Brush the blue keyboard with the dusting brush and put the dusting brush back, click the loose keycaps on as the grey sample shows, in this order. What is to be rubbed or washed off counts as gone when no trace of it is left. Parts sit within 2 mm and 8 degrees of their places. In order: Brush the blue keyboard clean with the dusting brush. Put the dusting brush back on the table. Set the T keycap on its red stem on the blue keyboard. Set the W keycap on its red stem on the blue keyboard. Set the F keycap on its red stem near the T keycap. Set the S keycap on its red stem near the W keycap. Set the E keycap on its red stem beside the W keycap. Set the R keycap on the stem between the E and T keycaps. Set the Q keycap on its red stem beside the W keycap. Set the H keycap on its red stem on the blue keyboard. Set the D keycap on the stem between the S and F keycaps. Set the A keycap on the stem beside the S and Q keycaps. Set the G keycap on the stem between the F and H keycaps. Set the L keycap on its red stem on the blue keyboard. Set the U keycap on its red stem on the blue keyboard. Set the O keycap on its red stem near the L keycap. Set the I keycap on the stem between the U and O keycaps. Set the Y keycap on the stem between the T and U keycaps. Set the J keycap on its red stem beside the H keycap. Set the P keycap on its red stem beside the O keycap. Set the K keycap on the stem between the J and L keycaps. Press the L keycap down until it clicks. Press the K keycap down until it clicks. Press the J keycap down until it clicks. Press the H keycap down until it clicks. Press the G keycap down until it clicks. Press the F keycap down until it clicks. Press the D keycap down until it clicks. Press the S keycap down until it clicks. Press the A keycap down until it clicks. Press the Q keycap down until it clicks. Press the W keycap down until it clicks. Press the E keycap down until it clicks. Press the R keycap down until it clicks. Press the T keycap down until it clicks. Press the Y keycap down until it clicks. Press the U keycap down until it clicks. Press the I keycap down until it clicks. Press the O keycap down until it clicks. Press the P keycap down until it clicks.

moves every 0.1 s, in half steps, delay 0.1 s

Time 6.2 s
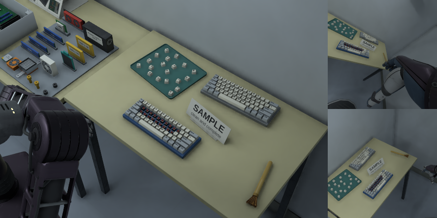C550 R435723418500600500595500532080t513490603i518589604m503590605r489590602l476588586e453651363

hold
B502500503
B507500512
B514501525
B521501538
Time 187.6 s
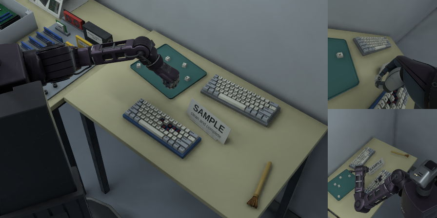C550 R501789519500600501595501469005t513526604i513550605m506538554r492534549l482534544e412754522

R508532369498548500500
R506548391498538500500
R505558421498528500500
R502552454498516500500
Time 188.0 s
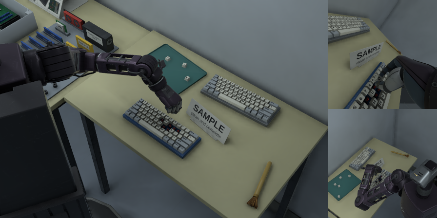C550 R503796492500600501579501439005t513527604i513550605m506538554r492534549l482534544e419757520

R500534478500508500500
R497516492
hold
hold
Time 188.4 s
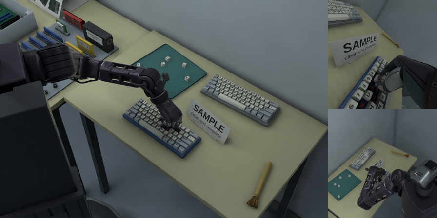C550 R504802488500600501576501435005t513527604i513550605m506538554r492534549l482534544e420759519

hold
R500502500
R500504500498502500500
R500506498
R500508498500504500500
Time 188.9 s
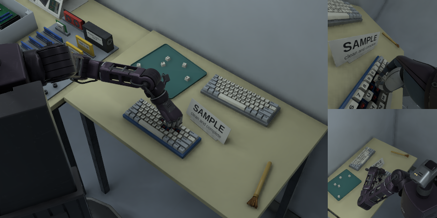C550 R504803488499600500575500434005t513527604i513550605m506538554r492534549l482534544e420759519

R500510498
R498510498
R498506500
R498504500
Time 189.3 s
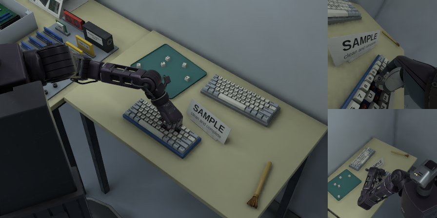C550 R504805488499600500574501433005t513527604i513550605m506538554r492534549l482534544e420759518

hold
hold
hold
Rt500504499i500497499
Rt499500500i500499500
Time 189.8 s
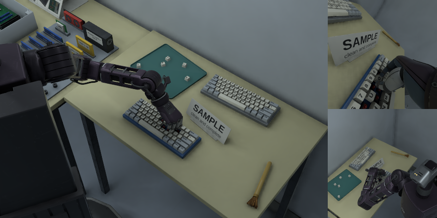C550 R504805488499600500574501433005t513526604i513551605m506538554r492534549l482534544e420759518

Rt500498500i500502500
Rt500497500i500503500
hold
Ri500502500m500500501r500500501l500500501
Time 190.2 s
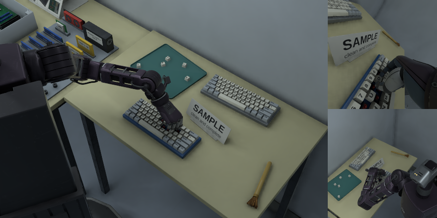C550 R504805488499600500574501433009t512524604i513554605m506538554r492534549l482534544e420759518

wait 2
R498496500
R498488500500498498500
R499468508500494498500m500500501r500500501
R502444522500486500500i499501500m500499504r500500502l500499502
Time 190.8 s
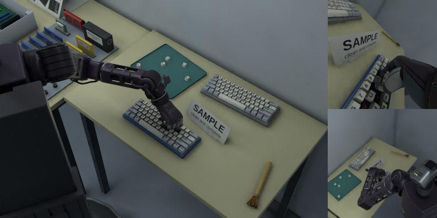C550 R504804488500600500575500434010t512524604i513554605m506538555r492534550l482534545e420759518

R506426546500472500500m500500503r500499503l500499503
R509422572500454500500i500501500m499501503l500499503e499468528
R511436599500438500500t500499500m499501503r500500502e495466531
R515460621500426500500m500500502r500500502l500500501e498480518
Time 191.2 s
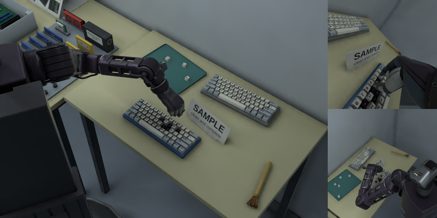C550 R505792496500600500586500448011t512523604i513556605m505537558r492533553l482533548e419755522

R519482635502416500500m500500502l500500502
R519496641502412500500e516502499
R519500643502410500500r500500501e529490505
R520500645502410500500m500500501e543490506
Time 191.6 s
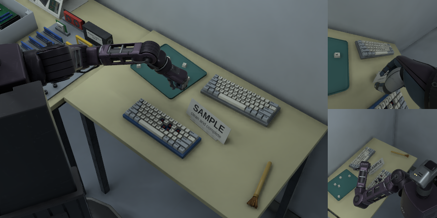C550 R509786522500600500600500500011t512523604i513556605m505537561r492533555l482533550e420753524

R520500647502410500500
R517504643502410500500
R517516635502414500500m500499501
R515536623502422502500
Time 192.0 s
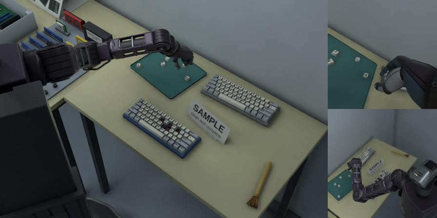C550 R513787554500600499577501564011t512522604i513556605m505537561r492533555l482533550e435751524

R513556599504438502500
R509568572504454500500
R504564542504472500500
R500544520502486500500
